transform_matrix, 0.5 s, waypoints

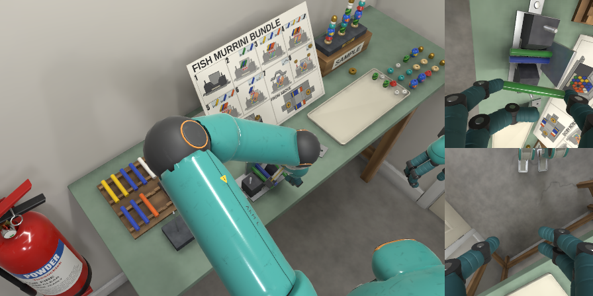R 362 -159 166, 0 0 -100, 0 100 0, 50, tips 0 -34 146, 12 33 147, -12 33 147. L 463 149 102, 39 -5 -92, 74 61 28, 56, tips 0 67 146, 12 -27 147, -12 15 123. Base. Camera -33 358 933, 57 -6 -82, -11 -99 0
right matrix: -1.000 0.000 0.001 0.362 0.000 1.000 0.000 -0.159 -0.001 0.000 -1.000 0.166; gripper: 0.050; thumb: 0.000 -0.034 0.146; index: 0.012 0.033 0.147; middle: -0.012 0.033 0.147
left matrix: -0.548 0.741 0.388 0.463 0.789 0.612 -0.053 0.149 -0.276 0.277 -0.920 0.102; gripper: 0.056; thumb: 0.000 0.067 0.146; index: 0.012 -0.027 0.147; middle: -0.012 0.015 0.123
base: 0.000 0.000 0.000

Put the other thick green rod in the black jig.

right matrix: -1.000 0.000 0.000 0.362 0.000 1.000 0.000 -0.158 0.000 0.000 -1.000 0.166
left matrix: -0.549 0.741 0.387 0.466 0.789 0.612 -0.055 0.151 -0.278 0.275 -0.920 0.035; gripper: 0.052; thumb: 0.000 0.066 0.147; index: 0.012 -0.021 0.146; middle: -0.012 0.016 0.123
